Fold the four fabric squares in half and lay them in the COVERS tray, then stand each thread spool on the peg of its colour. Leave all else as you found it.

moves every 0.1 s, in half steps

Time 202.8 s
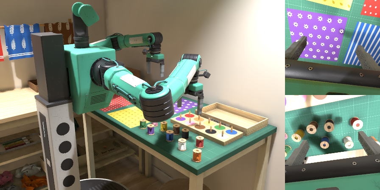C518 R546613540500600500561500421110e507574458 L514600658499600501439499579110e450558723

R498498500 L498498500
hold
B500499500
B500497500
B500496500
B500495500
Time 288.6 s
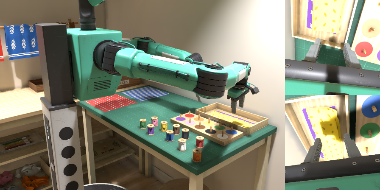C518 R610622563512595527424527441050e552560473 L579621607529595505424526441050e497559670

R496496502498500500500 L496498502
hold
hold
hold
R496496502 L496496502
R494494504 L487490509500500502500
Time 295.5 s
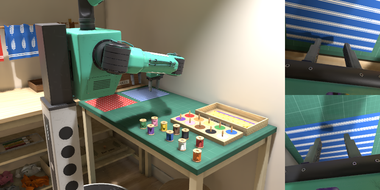C518 R514637696491599511420500439050e536573600 L483636739508599489420500440050e392549734

hold
hold
hold
R500498496 L500496496
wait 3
R500504498500500500490 L500504498500500500490
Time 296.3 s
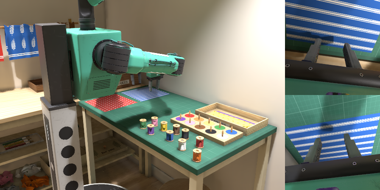C518 R514637696491599511420500439050e536573599 L484636739508599489420500440050e392549734

R500512498 L500512498
R500522498 L498520498
R502528498 L498526498
R502530498500502500500 L498530496
R500528498 L498528496
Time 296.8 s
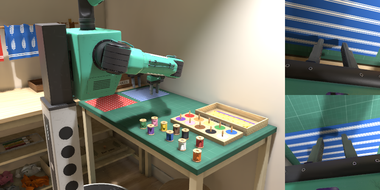C518 R514644696491599511420499440040e535576600 L484643739508599489420500440040e393551735

R500522498 L498522498500502500500
R500516498 L498516498
R500508498
hold
hold
L498498498
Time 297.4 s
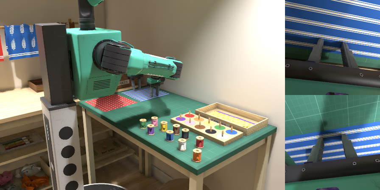C518 R515647696491599511420500440040e533578600 L483646739508599489420500440040e394553735

R498500498 L498500498
R498502498 L498502498
R498504498 L500504496
R500504498 L500504496
R500506496 L500504498
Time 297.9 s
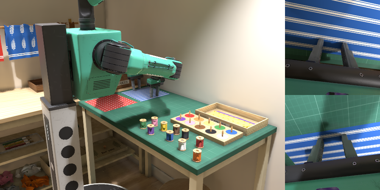C518 R514648696491599511420500440040e533579600 L483647739508599489420500440040e395553735

R500506496 L498504498
hold
L498506498
hold
R500506496500500500496 L498504498500500500496
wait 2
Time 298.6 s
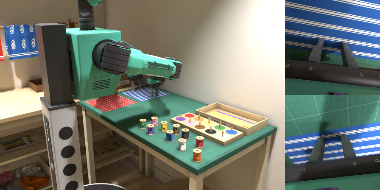C518 R514648696491599511420499440036e533579600 L483647739508599489420500440040e395553735

R502504498
hold
hold
R500504496500500500496 L500504498500500498495
hold
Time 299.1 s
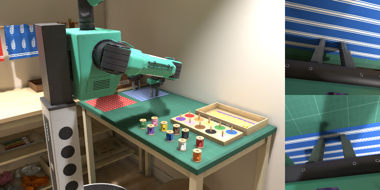C518 R514648696491599511420499440033e533579600 L483647738508599489420500440032e395553735

R500506498
L500504500500500500500
R500504498500500500495 L500504500500500500497
hold
R500506496500500500497 L500504498500500500495
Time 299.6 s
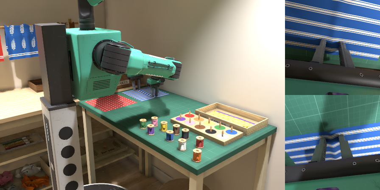C518 R514648696491599511420499440026e533579600 L483647739508599489420500440025e395553735

hold
R500504496500500500495 L498504498500500500497
hold
R502504498500500500496 L498502498500500500495
L498504498
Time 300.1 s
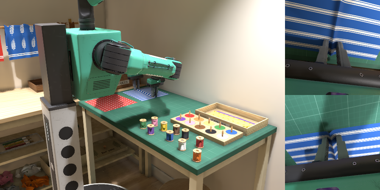C518 R514648696491599510420499440018e533579600 L483647739508599488420499441018e395553735

R500506496500500500497 L498504498500498500496
hold
R500504496500500500495 L498504498500500500496
hold
R500506498500500500496 L498504498500500500496
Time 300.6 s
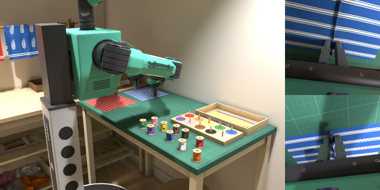C518 R514648696491599511420499440005e533579600 L483647739508599488420499440006e395553735

hold
R500506496500500500495 L498504498500500500495
hold
R500504496
hold
hold
R500506496
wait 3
R500494496 L498494498
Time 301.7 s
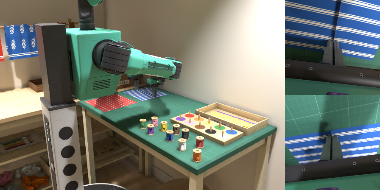C518 R514648696491599511420499440002e533579600 L483647739508599488420499440002e395553735

R500480496 L498480498
R500460496 L500460498
R498446496 L498444496502500498500
R496442496502500498500 L498438496
R498442496 L498442498
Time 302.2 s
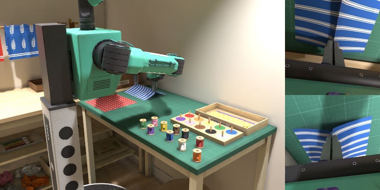C518 R514637696492599512420500440002e536574599 L483635739509599489420501440002e391551734

R500444496 L502444496
R504444494 L504444494
R505444490 L505442492
R505444486 L505444488
R507446485 L509444485e508482501
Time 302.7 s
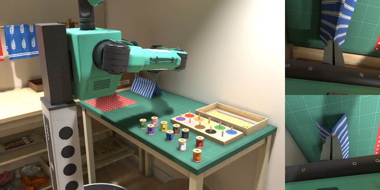C518 R516622694492599512420500440002e539566598 L484621737509599489420501440002e388547734

R514448481 L511448483e512482501
R520454476 L520454476e518482501
R525460470500500498500 L525460468502500498500
R531466464 L531464464
R533472463502500496500 L533472463502498498500
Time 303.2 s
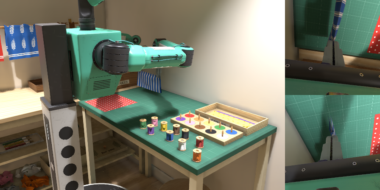C518 R522612687493599512420502440002e546560592 L491610730510599490420502440002e392543734

R537476461 L535478461502498496500
R537482463502500496500 L535482461502500496500
R529488468 L529486468502500496500
R520492476502500498500 L520490476
R509494485 L509494485
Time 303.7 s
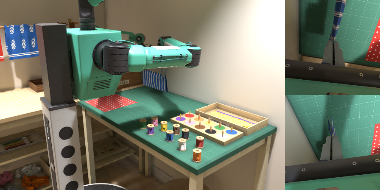C518 R530608680496599514420505440002e553558583 L499606722512599492421505439002e399541735

hold
hold
R500500498
hold
hold
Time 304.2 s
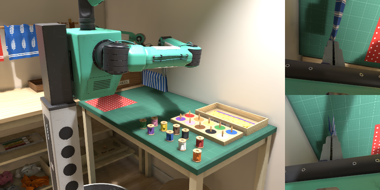C518 R530608680496599514420505440002e553558582 L499606722512599492421505439002e400541735

hold
L498498498
R498498498
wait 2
R503496492 L503498492
R509496487500500498500 L509496489502500498500
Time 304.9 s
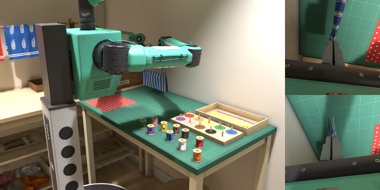C518 R530608679496599514420505440002e553558582 L499607722512599492421505439002e400541735

R514496481 L513496483
R518496477 L518494477
R524494472502498498500 L522494474502500498500
R527492468 L527494468
R533492463502500498500 L531494462502500496500e540488497
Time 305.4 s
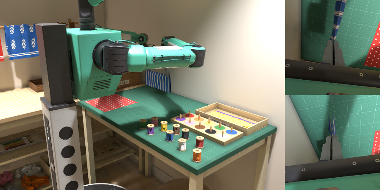C518 R536607674497599515421507439002e557558576 L505606716514599494421507439002e405541735

R538492457502500496500 L536492457
R542492451502500496500 L540490453502500496500
R546492448502500496500 L544492447502500496500
R553492444502500496500 L551492442502500496500
R557492440502498496500 L555492440504500496500
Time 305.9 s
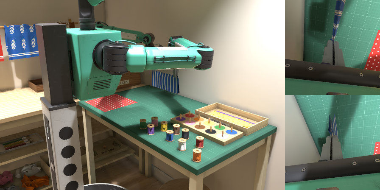C518 R548606661500598518421511439002e563557561 L516604704517598495421511439002e419538733

R559492437502498496500 L557492438504500494500
R559492435502500494500 L559492437504500494500e576490480
R559492437502500494500 L557492436504498494500e576486476
R559492437504500496500 L557492438502498494500e574492474
R559494439504500496500 L557494438502500494500e575494470
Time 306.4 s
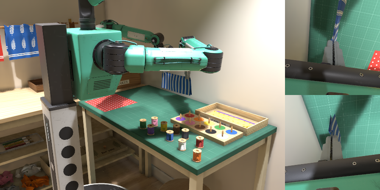C518 R564604645504598521422516439002e568556542 L532603688521598499422516439002e438535728

R559494439502500494500 L559494439504500494500
R561494439502500494500 L559494439504500494500
R561494439504500496500 L559496441504500494500
R559496439504500496500 L559498441
R559498439502500494500 L559496441502500494500
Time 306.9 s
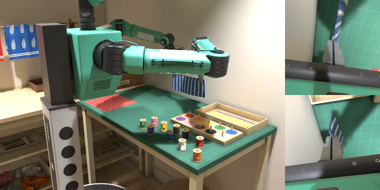C518 R580603629508597524423521440002e569556524 L549602672525597502423521440002e457534719

R561498441502500494500 L557496440504500494500
R559498441502500494500 L557498440504500494500e564498449
R559498441504500494500 L559498441504500494500e565500445
R559498441 L559496443504500494500e561500443
R561498441502500496500 L559498443502500494500
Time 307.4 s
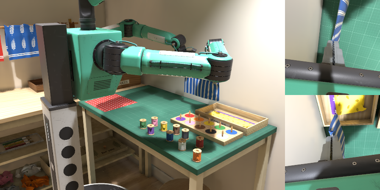C518 R597603613512596527424527441002e567557509 L565602656529596506424526441002e474533705

R559498443502500496500 L559498443502500494500
R561498443502500494500 L559498443504500494500
R559498443504500494500 L559498445504500494500
R561498443504500494500 L561498445502500494500
R561500445502500494500 L560500447502500494500
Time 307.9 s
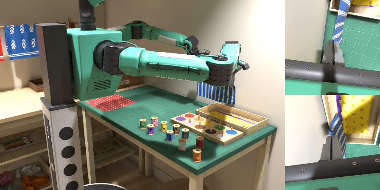C518 R614603597516594530425532441002e564558498 L582602640532594508425531441002e488536688

R560502447502500494500 L560500449505500492500
R560500449504500494500 L562500449505500492500
R560498451504500494500 L560500453505500492500
R556500456504502494500 L554502458504502494500
R549508464502502494500 L549506466504500494500
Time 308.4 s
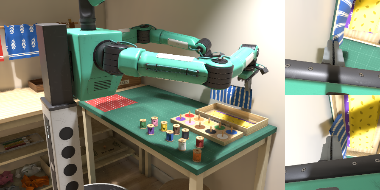C518 R630604584520592533427537443002e562559493 L599603627537592511426536443002e498540667

R542514471502500494500 L544512473505500492500
R534520481502500494500 L535520483505500492500
R525524488504500494500 L525526490504500494500
R514524495 L514526497
R506524498502500496500 L504524500502500496500
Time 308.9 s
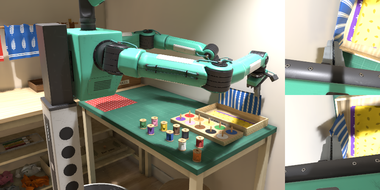C518 R639610578524590536428541444002e562561493 L608609621540590514428541444002e502546654

R500518502 L500518502
R498512500 L498514502
R498506500
L496500502
hold
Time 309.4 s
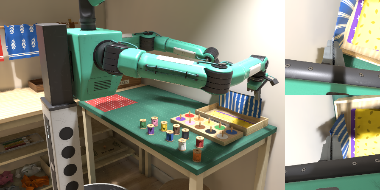C518 R640614579525590536429542444002e562563493 L609613622541590515429542444002e502548654

hold
hold
R496496500
R494494502 L494498504
R494494504 L492498503
hold
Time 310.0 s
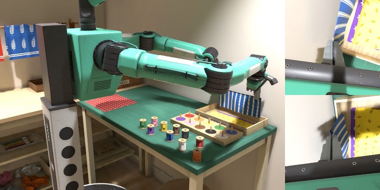C518 R639614579525590536429542444002e562563493 L608613622541590515429542444002e502548655

hold
hold
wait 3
R498504500 L498502502
R500510502 L500508504
R500516502 L500518502
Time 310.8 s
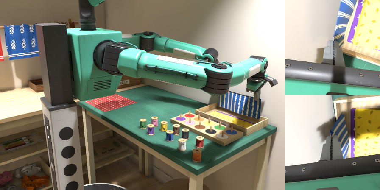C518 R640615579525590536429542444002e562563493 L608614622541590515429542444002e502549654

R500520502e503504510 L498522502500502498500
R496522500 L494522500
R490520495500500500500 L488520497500500500500
R483518489500500502500 L483518491
R481514486 L479514486498500502500
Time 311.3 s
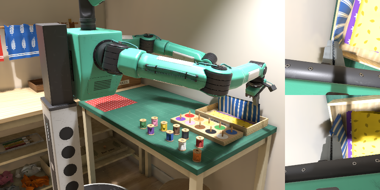C518 R638622578524590536428542444002e561565492 L607620621541590515428542445002e502552655

R479512486500500502500 L477512486498500502500
R479512486498500502500 L477512488
R479514486 L477512488500500502500
R479514484 L477512488
R479512486 L477512486498500502500
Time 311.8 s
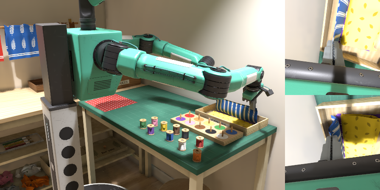C518 R633626574523591536428540444002e559566487 L602624617540591514428540444002e501552657

R479512486500500502500 L477512486
R479512486498500502500 L479514488
R479514486498500502500 L479516488500500502500
R481514486498500502500 L479514486498500504500
R481516486 L479514486
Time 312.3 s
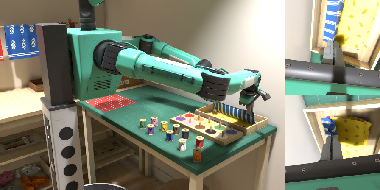C518 R628630570521592534427538443002e557566483 L597629613538592512427538443002e501554658

R481516486498500502500 L479516488498500502500
R481516488498500502500 L479516488498500502500
R481516488498500502500 L479516488
R481516486498500502500 L481516488500500502500
R481516486 L481516488500500502500
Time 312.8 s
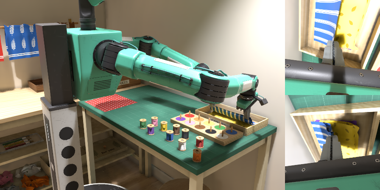C518 R624635567519592533426536442002e555567480 L592634610537592511426536443002e501555659

R481516486 L481516488498500502500
R483516489500500502500 L481518490
R483516489 L481518490
R485512491 L483514491500500502500
R489508493498500500500 L489508493
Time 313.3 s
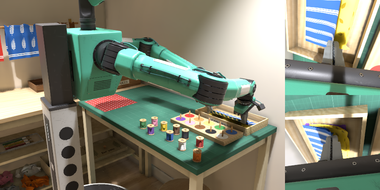C518 R620639564518593533426535442002e553568477 L589638607535593510426535443002e501558659

L492502497
hold
R498498500
hold
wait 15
R498496502500500500532 L496498502500500500532
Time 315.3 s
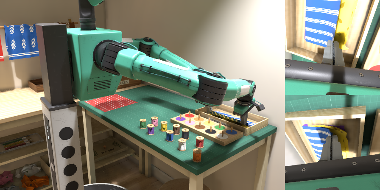C518 R620640563518593532426534442002e553568477 L588639607535593510426534443002e501558659

hold
hold
R496498500
hold
R496494500 L496494498
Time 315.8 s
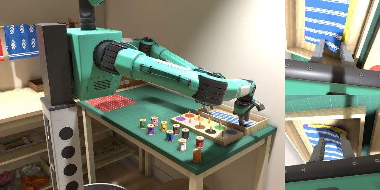C518 R620640563518593532426534442034e553568477 L588639607535593510426534443034e501558659

R494490498500502500500 L494490496
R492482495 L492484495
R490476495 L490478495498498500500
R488470495 L488472495
R489464493500500498516 L488466495500500500516
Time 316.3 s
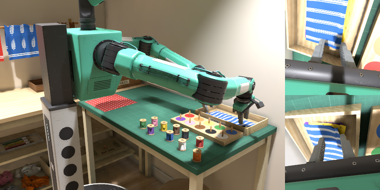C518 R618636562518593532425534443034e552566474 L587635605535593510426534442034e501555660

R488460495500500500500 L488460495
R486460499498500502500 L488460497
R486462505496500504500 L486462505498500502500e499476512
R483462511496500506500e505494506 L483464513496500506500e495478518
R481468514496500506500e511490513 L481468516493500507500
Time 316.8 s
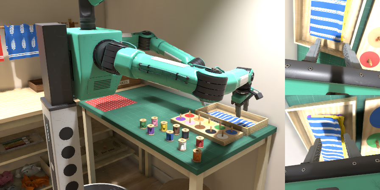C518 R615626563516594530425532442050e551563473 L584625606534594508425532442050e500548663

R481476514494500505500 L481476514495500508500
R485478513496500506500 L485480511496500506500
R487486511498500504500 L489486509
R492492505498500502500 L491492507498500502500
hold
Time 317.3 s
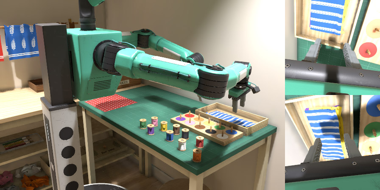C518 R612622565512596527424526441050e553561475 L581621609530595505424527441050e498546668

R498496502
hold
hold
hold
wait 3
R487496509500500502500 L487496509
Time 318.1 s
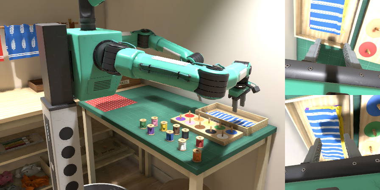C518 R612622566512596527423526441050e553561475 L580621609529596505424526441050e498546668

R476494520 L476494520500500502500
R463490533498500502500 L463492535
R450490544 L452492544498500504500
R437490555498500502500 L437490555496500504500
R427490562496500504500 L429490562496500504500
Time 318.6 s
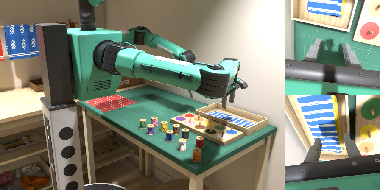C518 R600620576510596525423523441050e555562479 L568619620527596503423523440050e492543681

R420488566496500506500 L422490566498500506500
R420490566 L423490564498500506500
R421490564498498504500e522502548 L421492562498500506500
R419492564496498506500e524500552 L419494562498500506500
R419492564 L419494564498500506500
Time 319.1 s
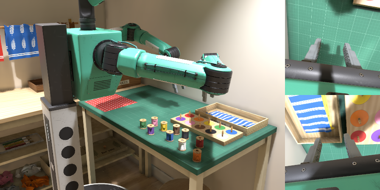C518 R579618594505597522422518439050e561563490 L548617636523597500423519440050e478539702

R419494562498500504500 L419494564498500504500
R417494561498500504500 L417496561498500504500e429490562
R417496561496500504500 L417498560496500506500e429492554
R417498560496500504500 L417498558496500506500
R417498560498500504500 L417498560498500506500
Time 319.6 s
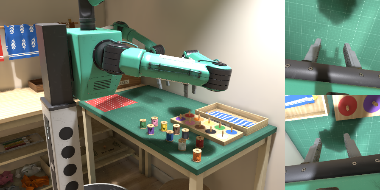C518 R557618610502598519422513439050e566565507 L526617652520598497422514439050e457537719

R415500557498498504500 L415500557498498504500
R413500557498498504500 L415500555498498504500
R413502555498498504500 L415502553498500506500
R413502555498498504500 L413502553498500506500e405502534
R413504553498498504500 L413504553498498504500e399502530
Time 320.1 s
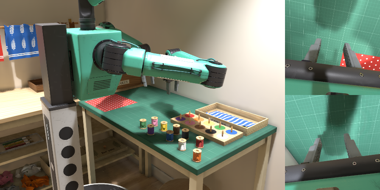C518 R535618625498599516422509438050e568568528 L504617667516599495422510438050e432538730

R414504551498500504500 L414502551498498504500e391506527
R412506549498500504500 L412506547498498506500e392512521
R412506549498498504500 L410506545498498504500e391514511
R412506547498498504500e481508589 L410506545498498504500
R412508545498498504500 L410506543498498504500
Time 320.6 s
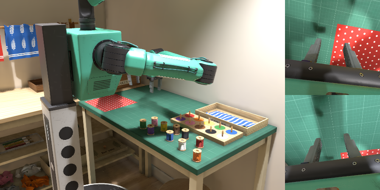C518 R511620639495599513423504437050e564571552 L480619681513599493423506436050e401541735

R410508543 L410508541498498504500
R409510539498498502500 L411510539498498504500
R409510535 L409512535
R409512533500500502500 L407512533500500504500
R407518529500500504500 L407516529
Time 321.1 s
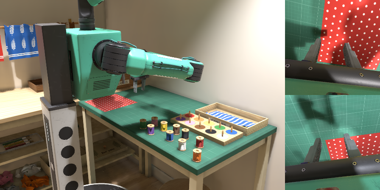C518 R487624649493599511423502436050e555575574 L455623691511599491423502436050e367549728

R406524522 L408522523500500502500
R408532517 L411532515500500502500
R413538511 L413538511500500502500
R423538506500500502500 L425536506e423520440
R438532501 L440530503500500502500
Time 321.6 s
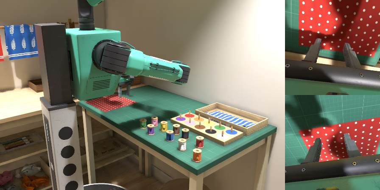C518 R464633653491599510423499436050e542582590 L433632695510599490423501436050e339555712

R454524500 L456522500
R468516499 L466516499
R482508499 L482508499
hold
hold
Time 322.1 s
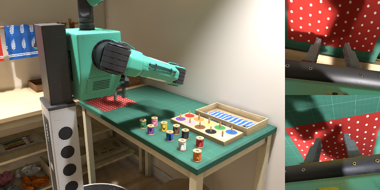C518 R459636654491599510423499436050e537585593 L427636695509599490423500436050e333556705

hold
hold
hold
R500498496 L502498496
R502500494
L502498496
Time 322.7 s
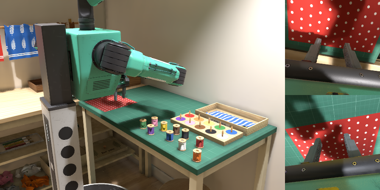C518 R459637653491599510423499436050e538585593 L427636695509599490423500436050e333556706

hold
hold
R498504498500500500490 L498506498500500500490
R500512498 L496514498
R500522498 L496522498
